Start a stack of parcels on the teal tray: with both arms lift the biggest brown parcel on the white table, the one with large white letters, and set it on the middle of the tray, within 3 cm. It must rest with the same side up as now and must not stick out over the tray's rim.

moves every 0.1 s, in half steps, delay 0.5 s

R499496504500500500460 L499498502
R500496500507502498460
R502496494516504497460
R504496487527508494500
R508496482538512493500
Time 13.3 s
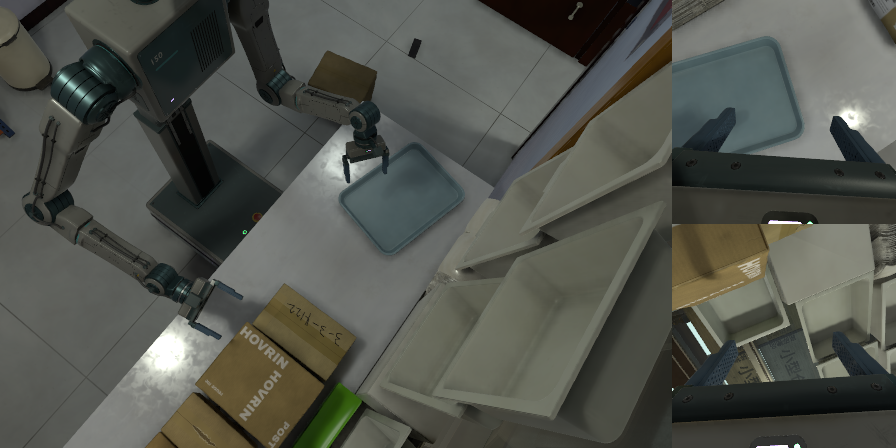C570 R458839301589507454546472584110e334816373 L553845413513590459404500471110e480832484

R511498474549518491460
R512498470558520489460
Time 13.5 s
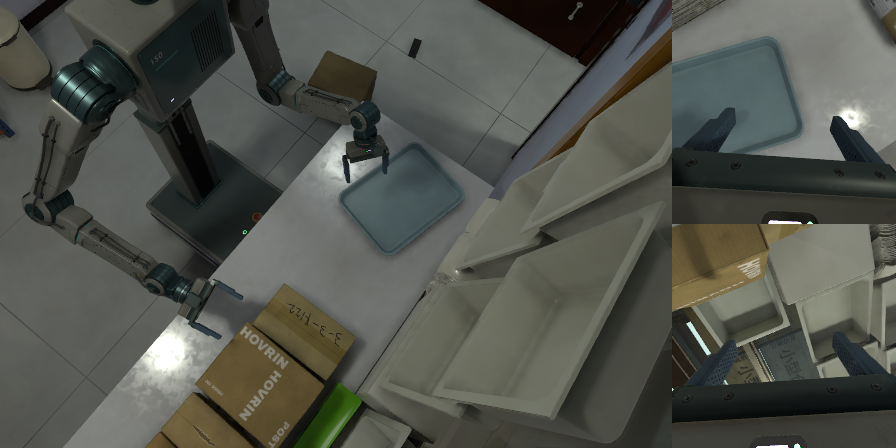C570 R458839301589507454546472584110e334816373 L553845413513590459404500471110e480832484

R513498466563524487460
R514498464565526487465
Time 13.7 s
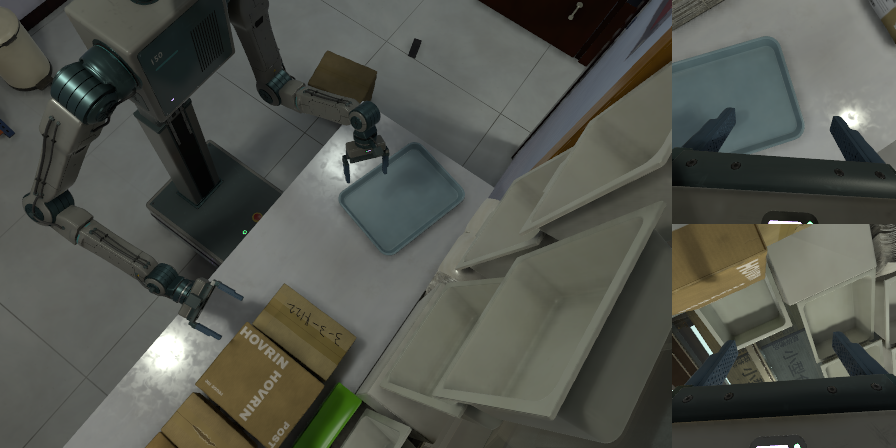C570 R459839300588509453547465581096e335816372 L553845413513590459404500471110e480832484

R514498463565528487500
R514498463564530489500
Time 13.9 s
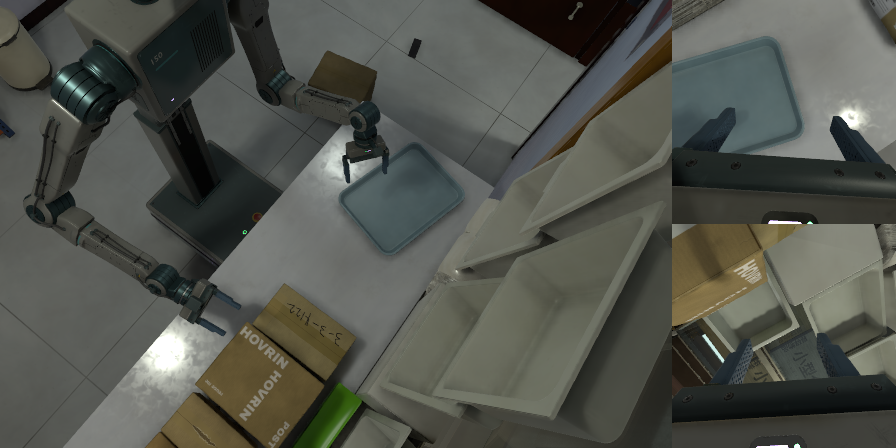C570 R460839298586513451549454574056e336817371 L553845413513590459404500471110e480832484

R515500461564530489500
R515500461564532489500
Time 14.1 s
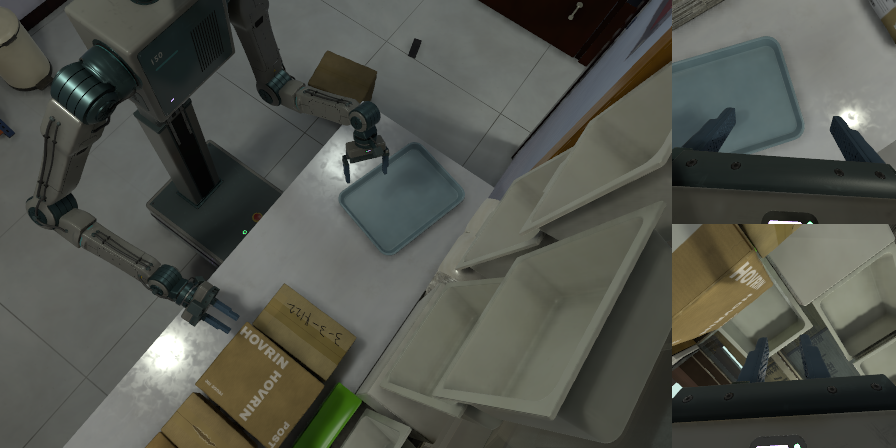C570 R461839295584519449552440562016e338817369 L553845413513590459404500471110e480832484

R517500461564532491500
R517502461564532491500
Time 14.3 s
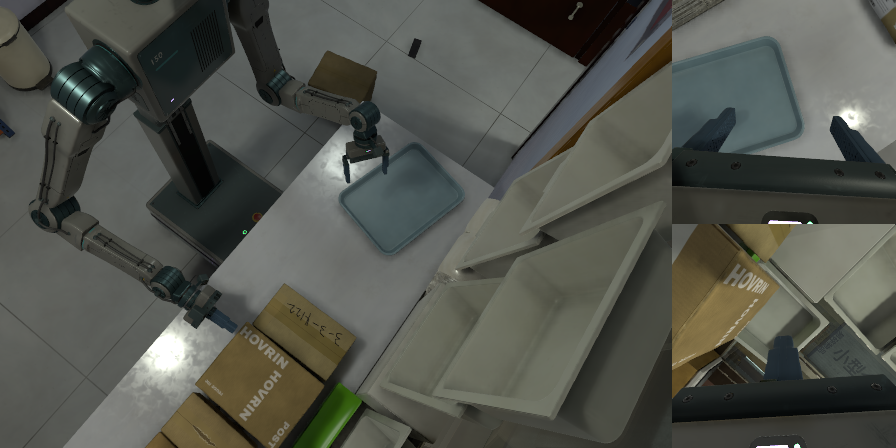C570 R462840291580526446553428545000e340817367 L553845412513590459404500471110e480832484

R517502461563532493500
R515502461564534496500
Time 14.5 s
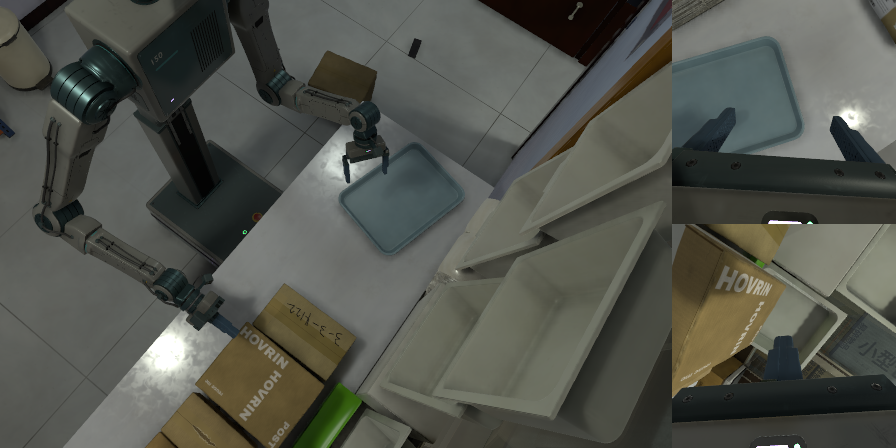C570 R463840288577534445554420526000e343818364 L553845412513590459404500471110e480832484

R516502463564532496500
R516502463564532496500
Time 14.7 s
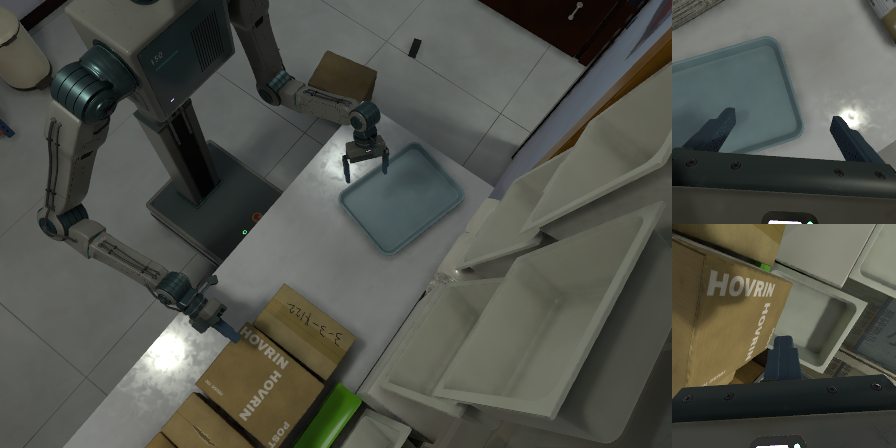C570 R465840284573542445553415506000e347818361 L553845412513590459404500471110e480832484

R515504465564532496500
R515502465566530496500
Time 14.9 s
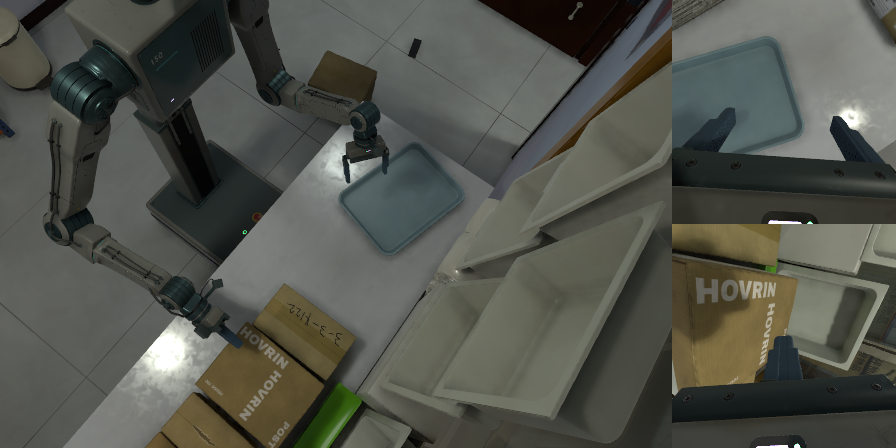C570 R466841281569550447551415486000e351818357 L553845412513590459404500471110e480832484

R517500466566530496500
R517498468566528496500
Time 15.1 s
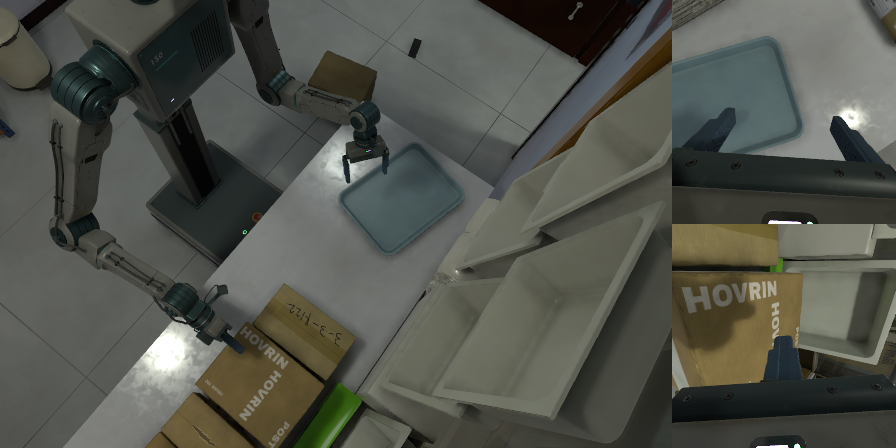C570 R467841278566556450548418470000e354818356 L553845412513590459404500471110e480832484

R516496469566528496500
R516494471567528494500
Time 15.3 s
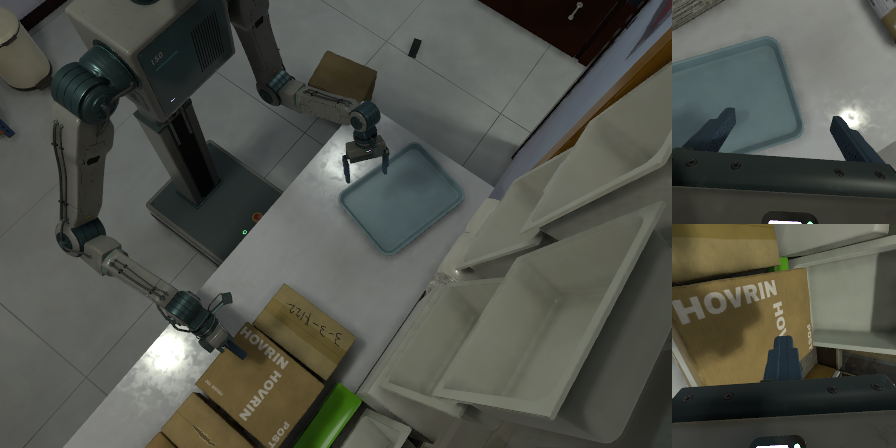C570 R469842274561566457542426447000e361817349 L553845412513590459404500471110e480832484

R517492474566530492500
R516490476566530492500
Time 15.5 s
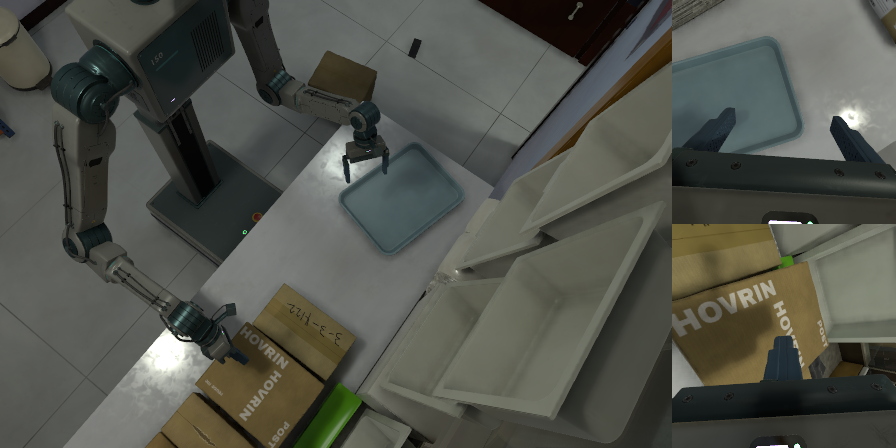C570 R470842271559573465536438431000e367815345 L553845412513590459404500471110e480832484

R516490478564530491500
R515488480564530489500
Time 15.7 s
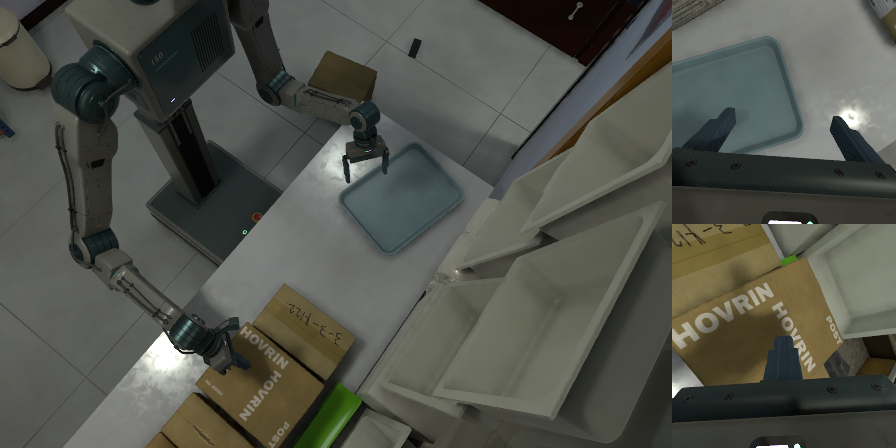C570 R472843268557578475529452417000e372813341 L553845412513590459404500471110e480832484

R513488479564530489500
R512486481565530487500
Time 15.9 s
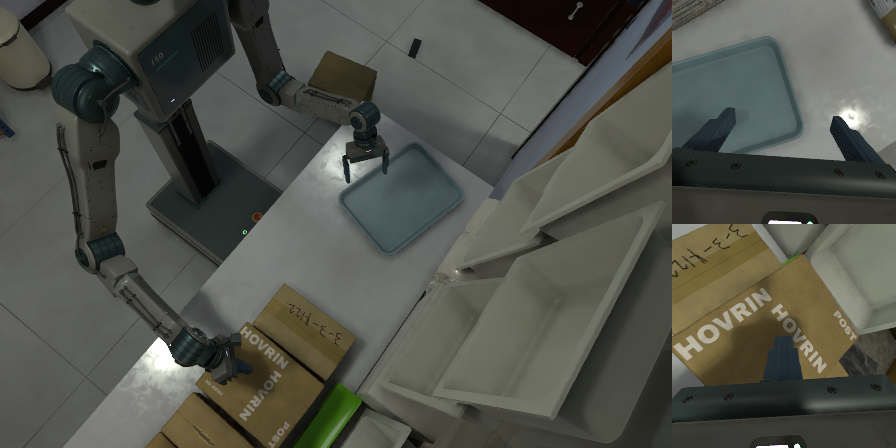C570 R473842266557581486521469407000e378810337 L553845412513590459404500471110e480832484

R512486483563530487500
R511486485563530489500
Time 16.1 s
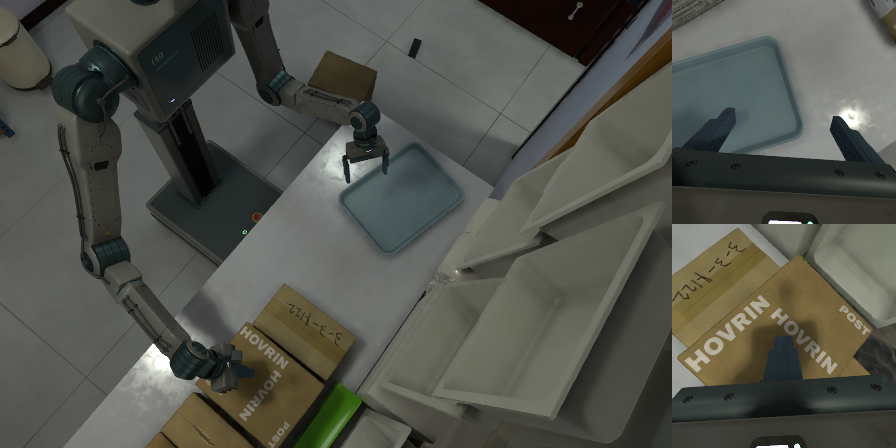C570 R474842264558581496512486402000e382808333 L553845412513590459404500471110e480832484

R511486487558530489500
R508488488552528489500
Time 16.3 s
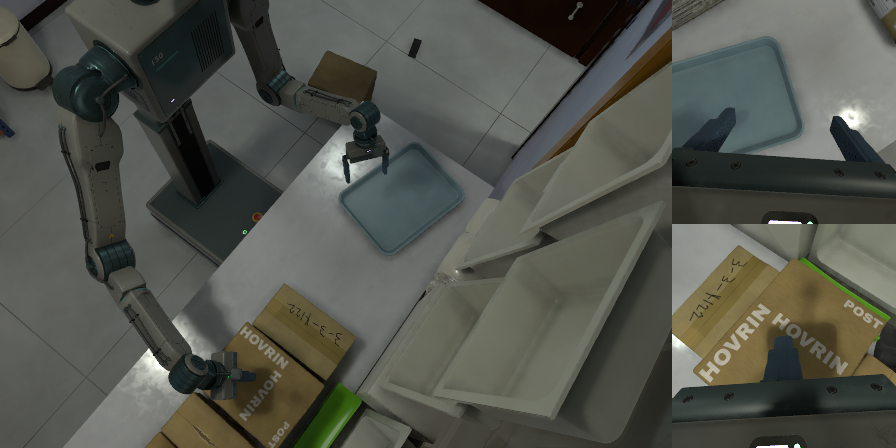C570 R476841262561579506504504400000e387805330 L553845412513590459404500471110e480832484

R506490494543524491500
R504492495534518492500
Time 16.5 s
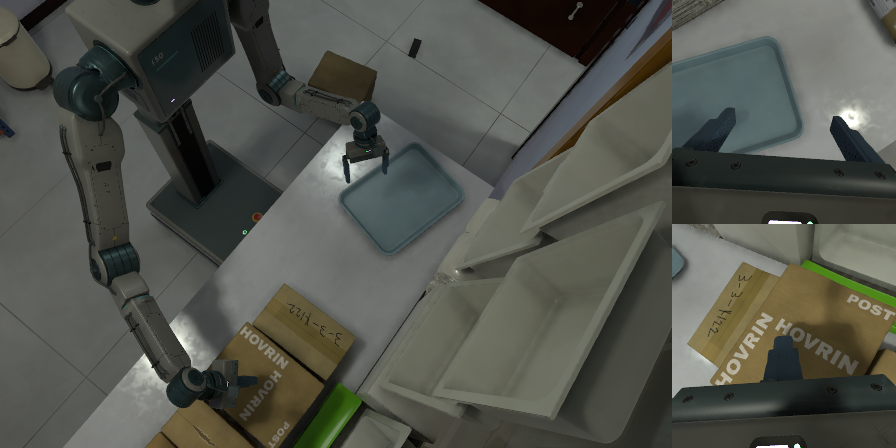C570 R476841260564576513498518402000e389803329 L553845412513590459404500471110e480832484

R503494499525512495500
R500494500
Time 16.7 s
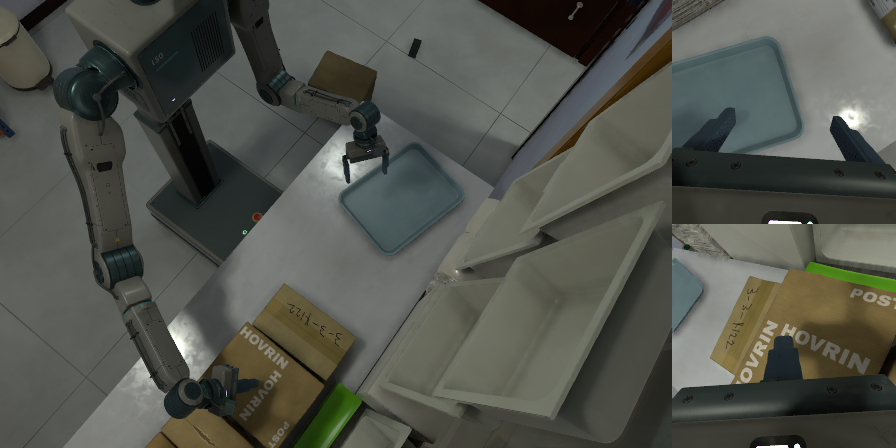C570 R478840258568570522488540409000e394798325 L553845412513590459404500471110e480832484

hold
hold
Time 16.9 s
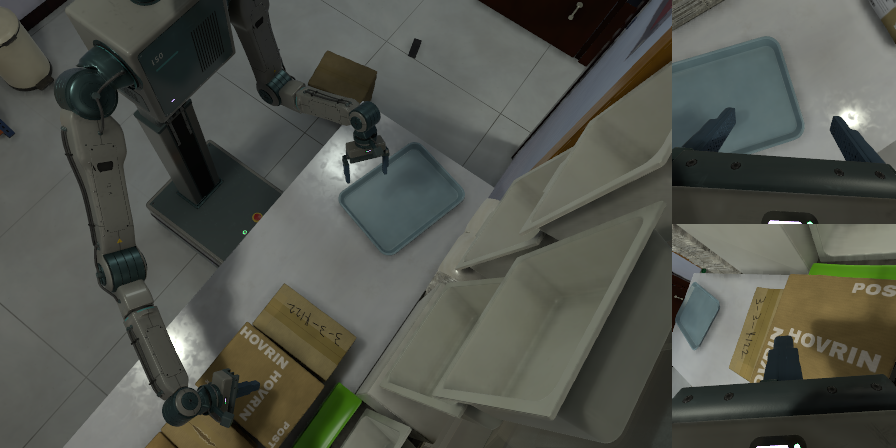C570 R478839257572564526483552416000e397796324 L553845412513590459404500471110e480832484

hold
hold
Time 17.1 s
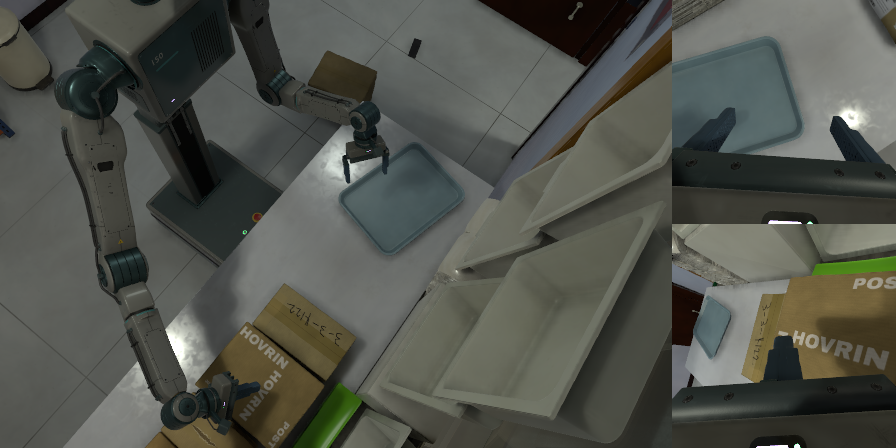C570 R479839257574561528481558421000e397795323 L553845412513590459404500471110e480832484

hold
R498494506
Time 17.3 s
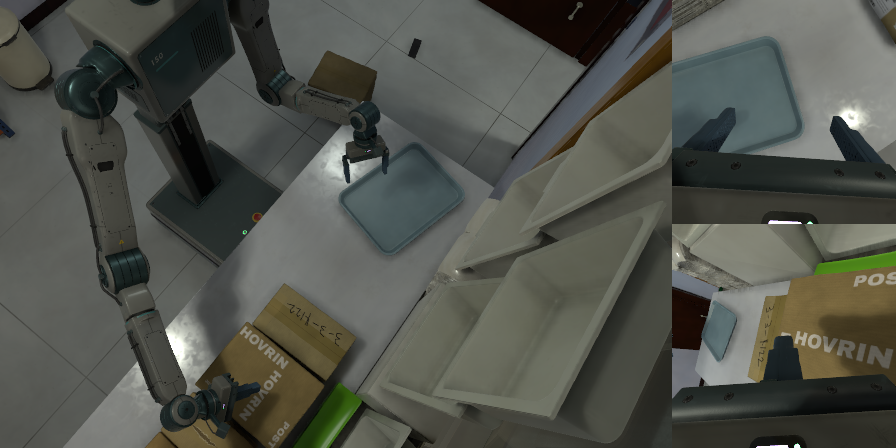C570 R479839257575560529480562424000e399794322 L553845412513590459404500471110e480832484

R500492506
hold
R498494506
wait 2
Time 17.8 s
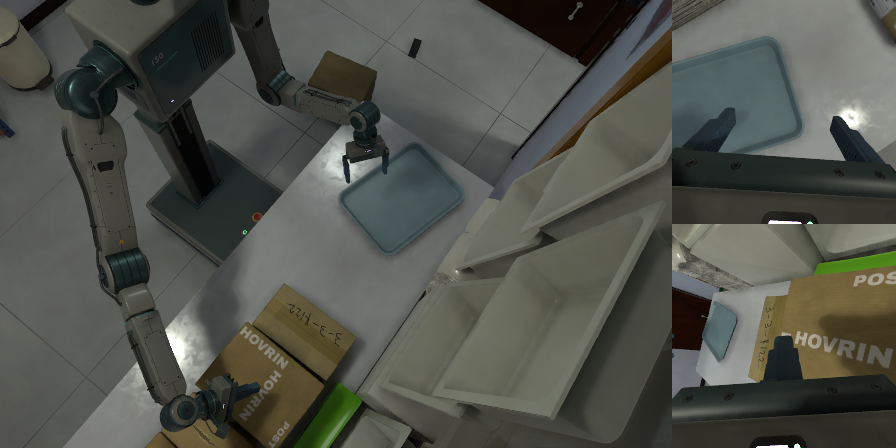C570 R479839257575560529480561424000e399794322 L553845413513590459404500471110e480832484

hold
R499498504 L499500504
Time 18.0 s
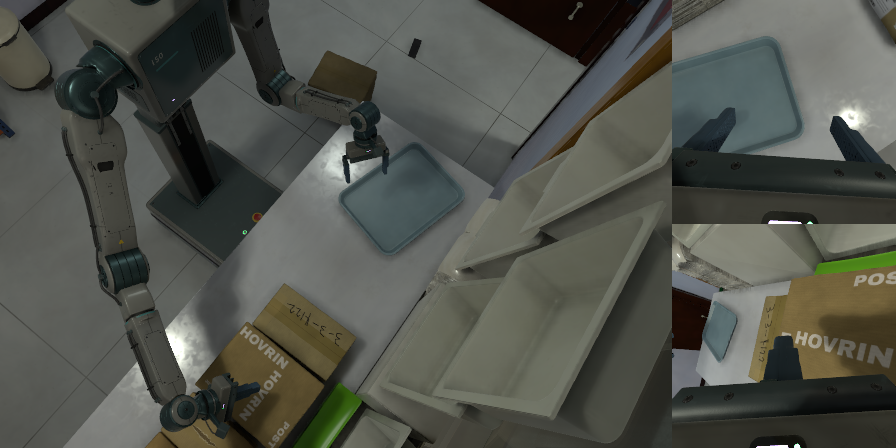C570 R479839257575560529480561424000e398794323 L553845412513590459404500471110e480832484

R501508504e504512499 L499510504e503512499
R501526504e504530499 L499528504e503530499
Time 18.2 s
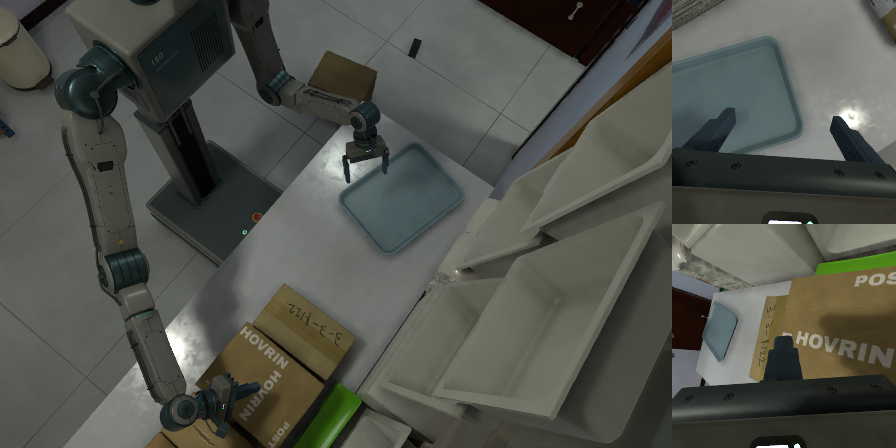C570 R479838257575560529480561424000e398794323 L553845413513590459404500471110e480832484

R501546504e506546500 L501546504e503548499
R499556502e506554500 L501556503e503554499
R499554502e504554499 L501556503e503556499
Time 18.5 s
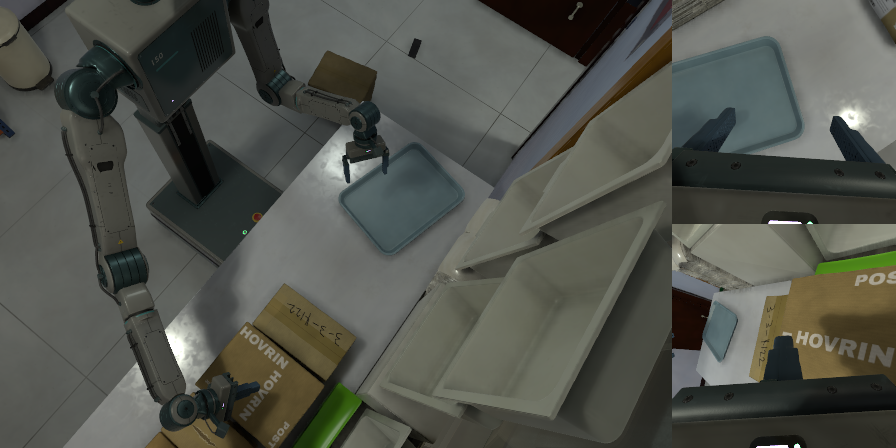C570 R478839257575560529480561424000e398794323 L553845412513590459404500471110e480832484

R499542502e503548499 L499546502e503550497
R499524504 L499528502
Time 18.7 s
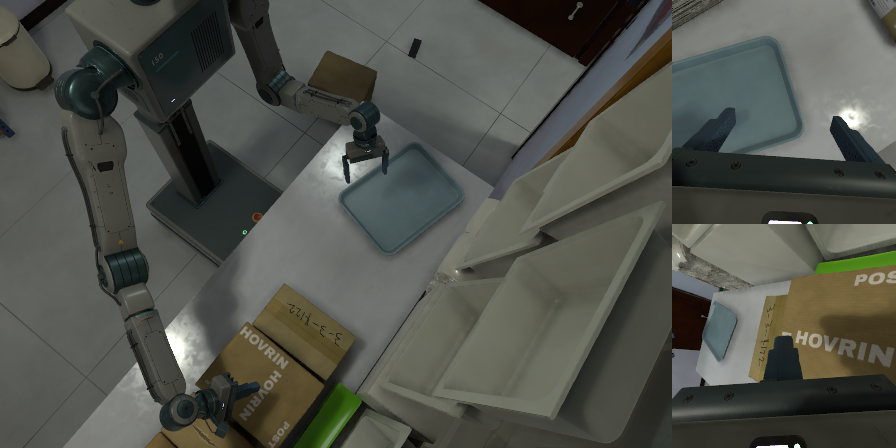C570 R479840257575560529480561424000e398796323 L553847413513590459404500471110e479834485

hold
hold
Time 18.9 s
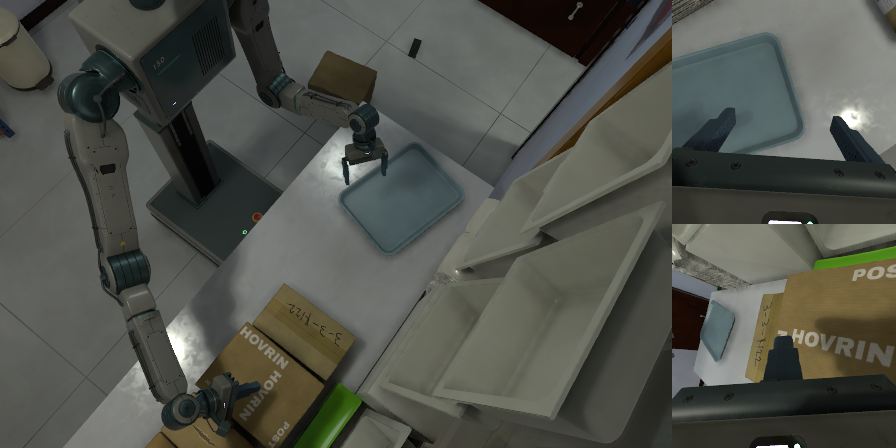C570 R479845257575560529480561424000e398801323 L553852413513590459404500471110e480839485

L499498504
hold
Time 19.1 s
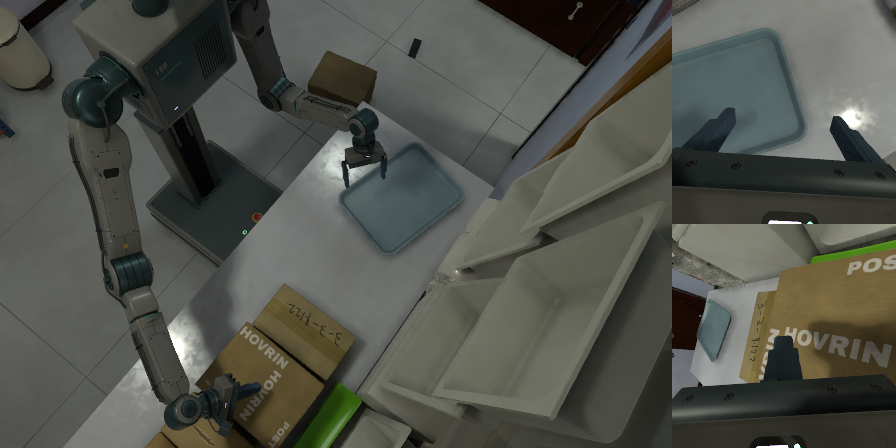C570 R479849257575560529480561424000e398803323 L553855413513590459404500471110e480841485

hold
R507512504
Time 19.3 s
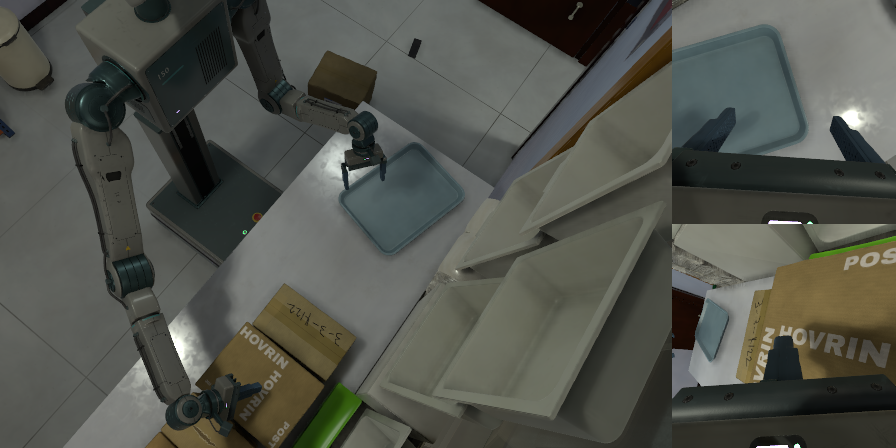C570 R479851257575560529480561424000e398807323 L553858412513590459404500471110e480845485

R511526504
R517536506
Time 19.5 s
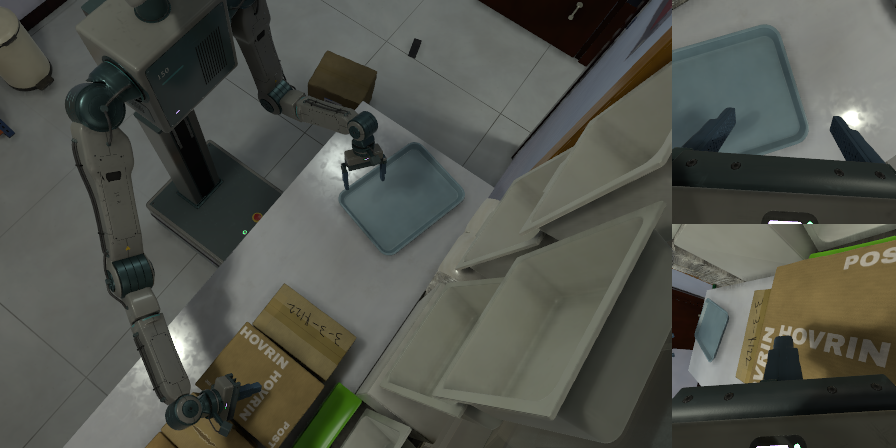C570 R478851257575560529480561424000e398807323 L553858413513590459404500471110e480845485

R515536505499502502500
R513534506
R505530504
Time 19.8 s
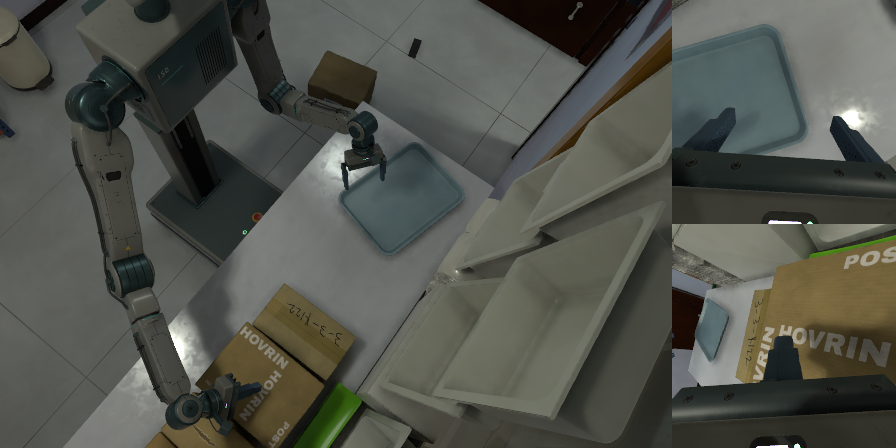C570 R479851257575560529480561424000e398807323 L553858413513590459404500471110e480845485

R501524504
R498520506
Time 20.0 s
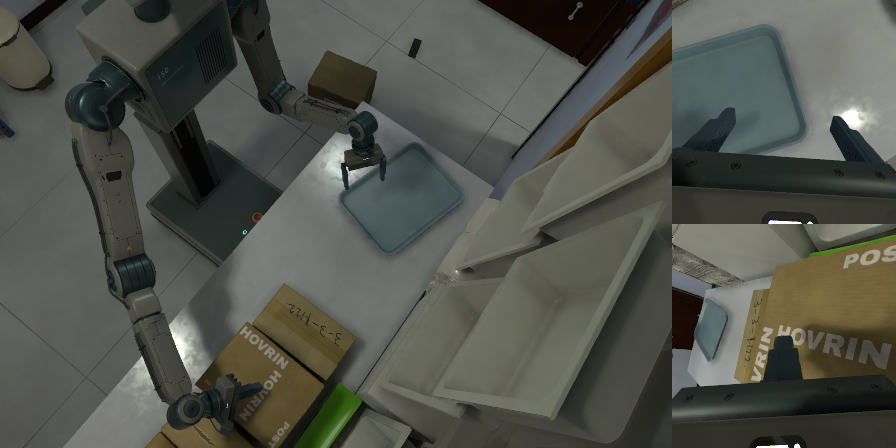C570 R480854257575560529480562424000e401806323 L553858413513590459404500471110e480845485

R493512508
R485510514
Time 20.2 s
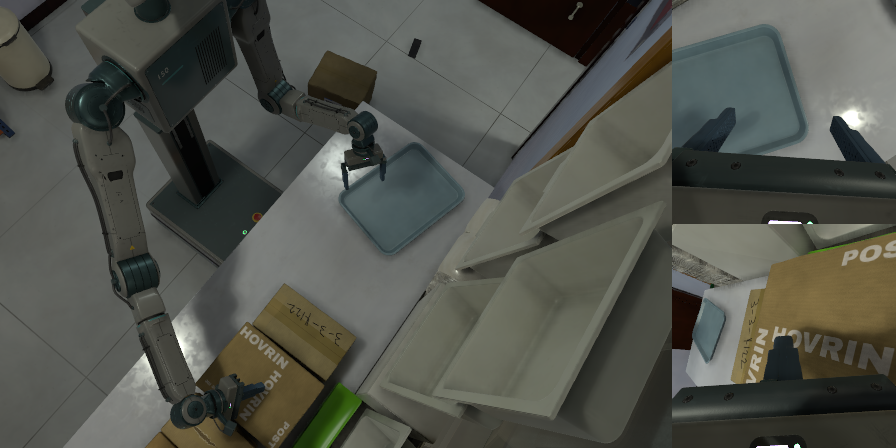C570 R481857257575560529480562424000e403806323 L553858413513590459404500471110e480845485

R474510521
R463510530
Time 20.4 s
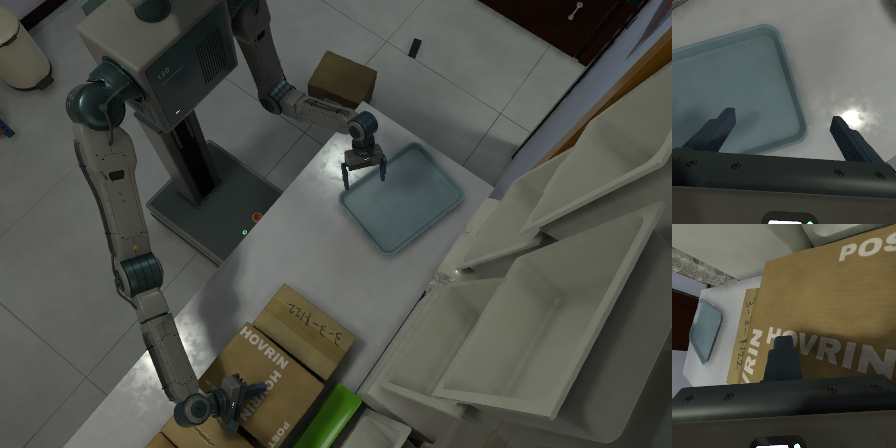C570 R482860257575560528479561424000e404805323 L553858413513590459404500471110e480845485

R452510537
R442510542
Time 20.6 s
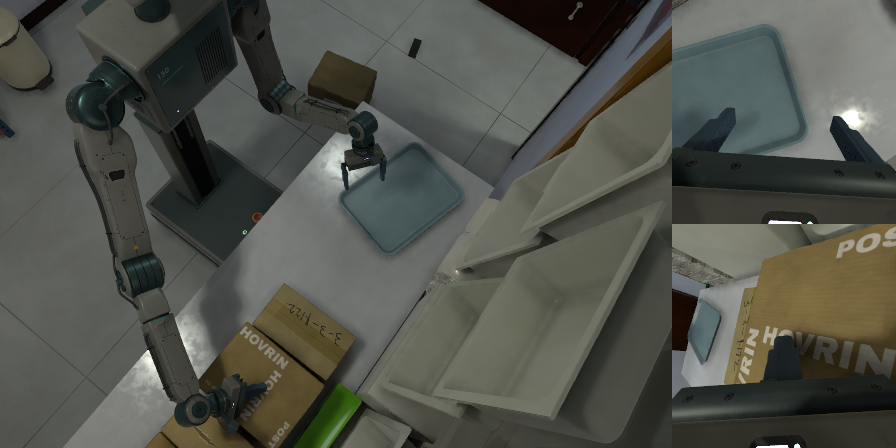C570 R481861257575560528479561424000e405805322 L553858413513590459404500471110e480845485

R434512548
R428512554
